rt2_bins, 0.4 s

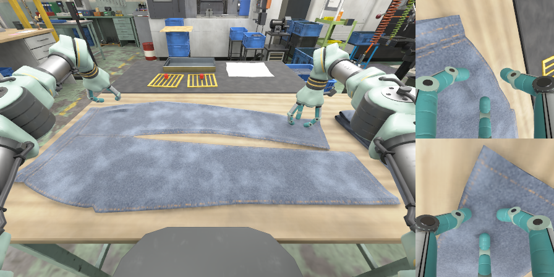R 672 -373 16, 4 -1 -100, -96 29 -4, 42, tips 0 -31 146, 25 14 146, -25 14 146. L 776 428 79, 53 13 -84, 81 20 55, 52, tips 0 34 146, 30 -17 146, -29 -17 147. Base. Head 0 40. Camera 112 1 401, 76 0 -65, 0 -100 0

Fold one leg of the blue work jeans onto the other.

0 127 128 128 128 128 128 255 128 145 122 108 117 117 147 117 117 128 128 128 128 128 128 161 128 128 128 128 128 128 128 128 128 128 128 128 128 128
